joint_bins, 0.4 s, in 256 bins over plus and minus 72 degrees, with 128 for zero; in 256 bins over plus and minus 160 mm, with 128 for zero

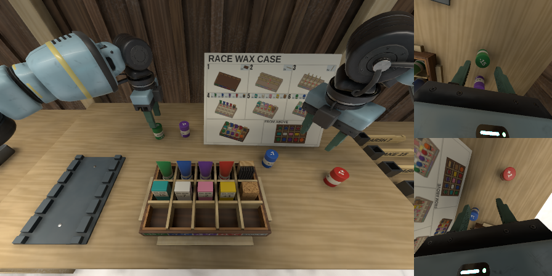R joints 147 53 -103 117 -83 96 -60, 471 -278 152, 11 -17 -98, -85 -52 0, 57. L joints 126 28 -90 74 93 -93 -44, 616 179 92, 0 0 -100, 100 0 0, 54. Torso joints 343. Base. Head 0 47. Camera 215 0 423, 68 0 -73, 0 -100 0

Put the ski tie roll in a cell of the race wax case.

130 148 123 117 112 124 77 133 128 128 128 128 128 128 128 126 128 128 128 128 128 128
